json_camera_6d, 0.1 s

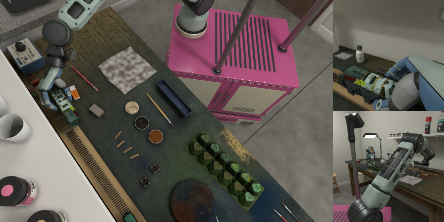R -349 -28 736, 28 80 52, -68 55 -48, 39, tips 13 12 104, 17 64 105, 3 63 105, -11 62 102, -23 61 92. Camera 803, 9 -42 -90
{"arm": {"position": [-0.349, -0.028, 0.736], "rotation": [0.673, 0.222, -0.706, -0.683, 0.554, -0.477], "gripper": 0.039, "thumb": [0.013, 0.012, 0.104], "index": [0.017, 0.064, 0.105], "middle": [0.003, 0.063, 0.105], "ring": [-0.011, 0.062, 0.102], "little": [-0.023, 0.061, 0.092]}}

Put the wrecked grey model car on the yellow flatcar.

{"arm": {"position": [-0.386, -0.035, 0.750], "rotation": [0.663, 0.232, -0.711, -0.691, 0.555, -0.463], "gripper": 0.024, "thumb": [0.013, 0.024, 0.102], "index": [0.017, 0.057, 0.104], "middle": [0.003, 0.059, 0.104], "ring": [-0.010, 0.061, 0.102], "little": [-0.023, 0.060, 0.092]}}
